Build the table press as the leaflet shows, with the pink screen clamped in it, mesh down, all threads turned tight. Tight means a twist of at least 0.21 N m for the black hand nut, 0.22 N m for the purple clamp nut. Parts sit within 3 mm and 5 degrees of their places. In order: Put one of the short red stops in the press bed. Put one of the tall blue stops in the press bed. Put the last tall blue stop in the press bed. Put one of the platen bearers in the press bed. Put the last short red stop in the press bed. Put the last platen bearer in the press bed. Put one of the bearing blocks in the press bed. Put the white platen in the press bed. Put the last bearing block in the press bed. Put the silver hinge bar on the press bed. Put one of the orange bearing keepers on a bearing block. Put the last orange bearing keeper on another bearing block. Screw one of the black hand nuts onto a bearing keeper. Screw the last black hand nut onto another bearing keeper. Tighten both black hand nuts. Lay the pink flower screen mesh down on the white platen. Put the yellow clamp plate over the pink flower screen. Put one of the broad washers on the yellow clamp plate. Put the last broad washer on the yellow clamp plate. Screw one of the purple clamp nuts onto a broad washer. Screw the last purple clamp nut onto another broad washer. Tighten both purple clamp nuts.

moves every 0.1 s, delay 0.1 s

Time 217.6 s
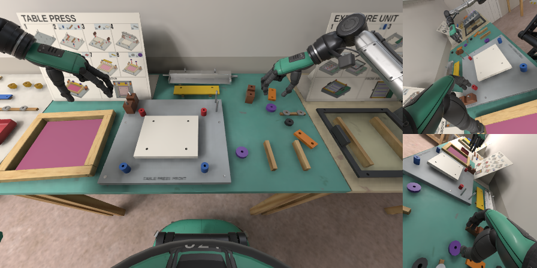C555 R568588356500600499403500526046t515516624i524577625m506577625r491540566l479539559e608554276 L420572333499600500404499473089t515505624i524401625m506401625r490460566l479461559e381553256 E500546

B532524500
B527520500
B520515500
B512509500
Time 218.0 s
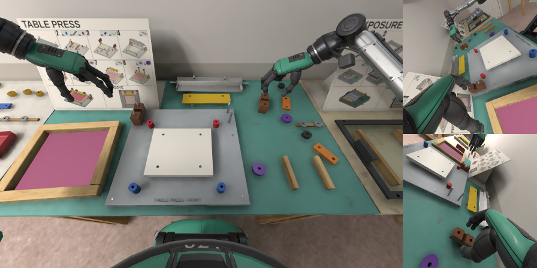C555 R568588356500600499403501526046t515516624i524577625m506577625r491540566l479539559e609554274 L420573333500600499404499473089t515505624i524401625m506401625r490460566l479461559e382553254 E500546

hold
hold
hold
hold
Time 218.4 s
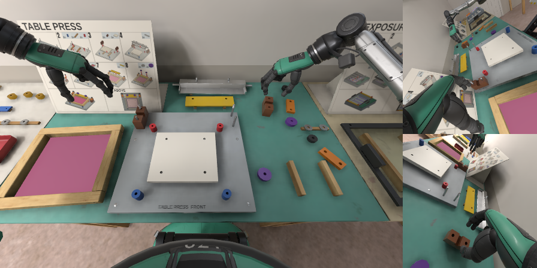C555 R568588356500600499403500526046t515516624i524577625m506577625r491540566l479539559e609554274 L420572333499600500404499473089t515505624i524401625m506401625r490460566l479461559e382553254 E500546

hold
R499507503
R499513504500499500500
R499516503
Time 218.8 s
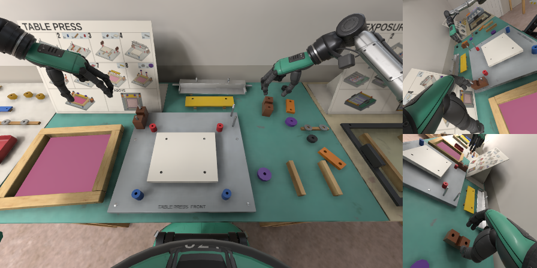C555 R568589356500600499403500526046t515516624i524577625m506577625r491540566l479539559e608555274 L420572333499600499404499473089t515505624i524401625m506401625r490460566l479461559e382553254 E500546

R499514502
hold
R500502500
hold
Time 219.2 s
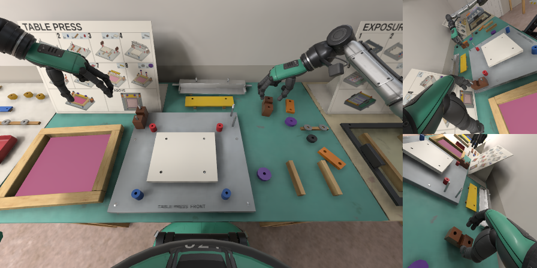C555 R568594357500600499403500525046t515516624i524577625m506577625r491540566l479539559e607556274 L420572333499600500404499473089t515505624i524401625m506401625r490460566l479461559e382553254 E500546

hold
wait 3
R500507498
R501514497500499500500
R501517498
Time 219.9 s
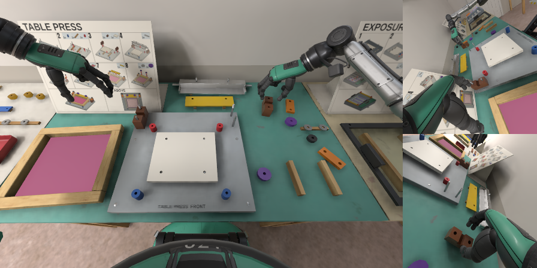C555 R568596357500600499403500525046t515516624i524577625m506577625r491540566l479539559e607557274 L420572333499600500404499473089t515505624i524401625m506401625r490460566l479461559e382553254 E500546

R501516499
R500515499
R500514499
R500508500
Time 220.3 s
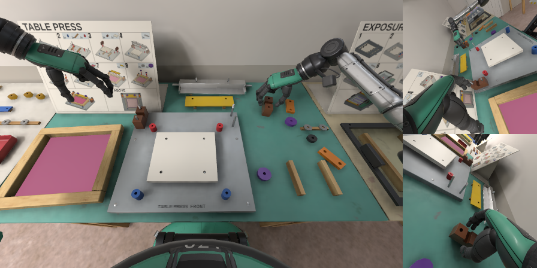C555 R568603356500600499403500524046t515516624i524577625m506577625r491540566l479539559e607559273 L420572333499600500404499473089t515505624i524401625m506401625r490460566l479461559e382553254 E500546

hold
hold
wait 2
Rt500503500i500498500m500498500
Rt500508500i500492500m500492500
